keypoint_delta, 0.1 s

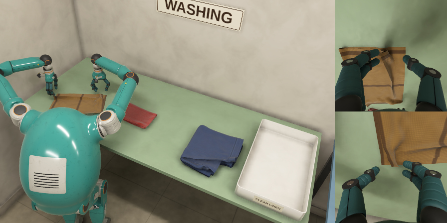R -412 1233 1629, 0 100 0, -100 0 1, 52, tips 0 -35 146, 12 34 147, -12 33 147. L -723 1233 1597, 0 100 -1, 10 1 100, 52, tips 0 35 145, 12 -34 147, -12 -34 146. Base. Camera 1297, 2 66 75, 100 -3 0

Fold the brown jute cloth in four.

R496496487505500500496500500t500500500i500500500m500500500 L508495501513501502489501497t500501500i500500500m500500500 B500500500
